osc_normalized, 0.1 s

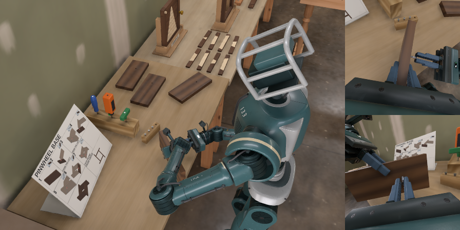R 411 -34 905, 74 68 2, 68 -74 0, 9. L 417 33 936, 39 -41 -82, -72 -70 1, 22. Base. Camera 6 1011 2240, 27 -65 -71, -93 -36 -2

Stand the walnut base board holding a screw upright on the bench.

[0.000, 0.000, 0.000, 0.000, 0.000, 0.000, 0.84, 0.000, 0.000, 0.000, 0.000, 0.000, 0.000, 0.99, 0.000, 0.000, 0.000]
